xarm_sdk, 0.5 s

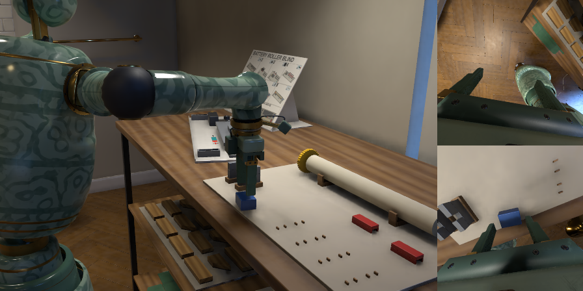R 237 -561 63, 0 0 -100, -65 -76 0, 64. L 361 381 128, 0 0 -100, 0 -100 0, 110. Base. Camera -546 -1059 442, 77 56 -30, 59 -81 -1
right.set_servo_cartesian([237.0, -561.2, 63.0, -179.8, -0.1, -40.6])
right.set_gripper_position(495)
left.set_servo_cartesian([360.7, 381.3, 128.5, -180.0, 0.0, 0.0])
left.set_gripper_position(850)
base.move(0.0, 0.0, 0.0)

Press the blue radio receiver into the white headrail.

right.set_servo_cartesian([237.4, -561.7, 45.2, -179.9, -0.1, -40.5])
left.set_servo_cartesian([361.0, 381.4, 128.2, -180.0, 0.0, 0.0])
